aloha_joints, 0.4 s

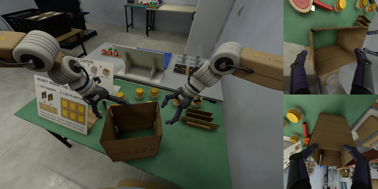R joints 91 17 -93 80 -66 19 -39, 411 -45 276, -13 45 -88, -96 -27 0, 69, tips 0 -43 146, 0 42 146. L joints 110 46 -111 122 -52 7 -87, 365 176 308, 11 -40 -91, 24 -88 42, 126, tips 0 74 146, 0 -74 146. Torso joints 606. Base. Camera 97 14 716, 68 11 -72, 16 -99 0
[1.928, 0.809, -1.941, 2.136, -0.914, 0.127, -1.513, 1.00, 0.000, 0.074, 0.146, 0.000, -0.074, 0.146, 1.583, 0.295, -1.623, 1.391, -1.147, 0.338, -0.681, 0.55, 0.000, -0.043, 0.146, 0.000, 0.042, 0.146, 0.606, 0.000, 0.000, 0.000]

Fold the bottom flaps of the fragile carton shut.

[1.827, 0.667, -1.932, 2.059, -0.868, 0.035, -1.477, 1.00, 0.000, 0.075, 0.146, 0.000, -0.074, 0.146, 1.518, 0.198, -1.632, 1.356, -1.097, 0.260, -0.642, 0.55, 0.000, -0.044, 0.146, 0.000, 0.043, 0.146, 0.606, 0.000, 0.000, 0.000]
